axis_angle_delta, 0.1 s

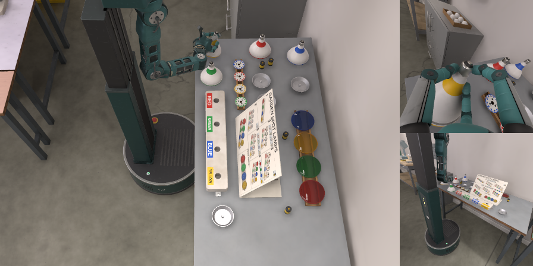R 322 319 136, 56 76 -34, 78 -62 -11, 35, tips 0 -26 155, 17 10 153, -28 16 153. Base. Camera 349 -1113 1741, -5 47 -88, 100 5 -3

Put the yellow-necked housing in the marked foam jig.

position: 1.5 0.6 1.0; rotation: -0.55 0.83 -0.03 15.5; gripper: 2.0; thumb: 0.0 2.8 -1.3; index: -0.8 -0.5 -0.4; middle: 0.6 -0.3 -0.2
base: 0.0 0.0 0.0
